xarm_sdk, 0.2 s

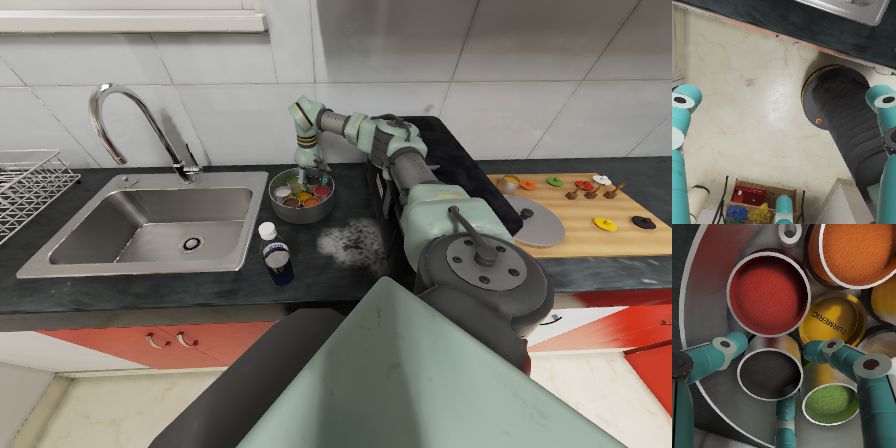R 571 -476 47, 0 0 -100, 71 70 0, 60, tips 0 -43 147, 24 14 147, -36 23 147. L 521 191 436, 0 0 -100, 0 -100 0, 142, tips 0 82 147, 71 -41 147, -71 -41 147. Base. Head -48 48. Camera 79 -60 543, 45 -50 -75, -74 -67 0
right.set_servo_cartesian([571.1, -476.1, 47.5, 179.9, 0.1, 134.4])
right.set_gripper_position(359)
right.move_thumb(0.0, -43.3, 147.0)
right.move_index(23.7, 14.3, 146.8)
right.move_middle(-36.5, 22.8, 147.3)
left.set_servo_cartesian([521.3, 191.3, 435.5, -179.9, 0.1, 0.0])
left.set_gripper_position(850)
left.move_thumb(0.0, 82.0, 146.6)
left.move_index(71.1, -41.0, 146.5)
left.move_middle(-71.1, -41.0, 146.5)
base.move(0.0, 0.0, 0.0)
head.move(-47.9, 48.0)

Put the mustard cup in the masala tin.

right.set_servo_cartesian([571.6, -476.1, 69.1, 179.9, 0.1, 134.4])
right.set_gripper_position(394)
right.move_thumb(0.0, -41.3, 147.0)
right.move_index(35.5, 20.2, 146.8)
right.move_middle(-35.8, 20.8, 146.4)
left.set_servo_cartesian([521.6, 191.3, 435.4, -180.0, 0.1, 0.0])
base.move(0.1, 0.1, 0.0)
